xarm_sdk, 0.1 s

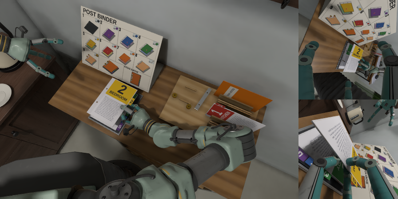R 415 -189 84, 70 68 -23, 66 -48 58, 11, tips 0 -19 147, 2 1 139, -18 6 147. L 618 64 235, 2 -71 -71, 42 -64 65, 142, tips 0 82 147, 71 -41 147, -71 -41 147. Base. Camera 99 -289 866, 40 -3 -92, -14 -99 -3
right.set_servo_cartesian([414.7, -189.3, 83.7, 111.9, -51.7, 116.5])
right.set_gripper_position(66)
right.move_thumb(0.0, -18.9, 147.4)
right.move_index(2.3, 1.0, 139.1)
right.move_middle(-18.0, 6.3, 146.9)
left.set_servo_cartesian([618.2, 63.8, 234.6, 137.5, 16.2, 18.9])
left.set_gripper_position(850)
left.move_thumb(0.0, 82.0, 146.6)
left.move_index(71.1, -41.1, 146.5)
left.move_middle(-71.1, -41.0, 146.5)
base.move(0.0, 0.0, 0.0)

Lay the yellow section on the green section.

right.set_servo_cartesian([415.7, -189.1, 78.3, 112.7, -52.0, 116.4])
right.set_gripper_position(72)
right.move_thumb(0.0, -16.9, 146.7)
right.move_index(-6.7, -4.7, 132.1)
right.move_middle(-14.0, 8.5, 146.0)
left.set_servo_cartesian([618.3, 64.1, 234.4, 137.6, 16.3, 18.9])
base.move(0.1, 0.1, 0.0)
